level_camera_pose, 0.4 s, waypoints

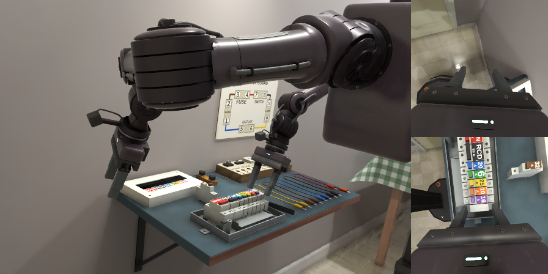R 211 377 1037, -28 92 -26, -67 0 74, 57. L -176 301 757, -31 94 12, -35 -23 91, 63. Base. Camera 458, 3 22 97, 99 -12 0
R553594509472592474433500574057 L456575439469594512465477591063 B500500500

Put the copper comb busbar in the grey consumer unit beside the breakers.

R556585512467593484456500590030
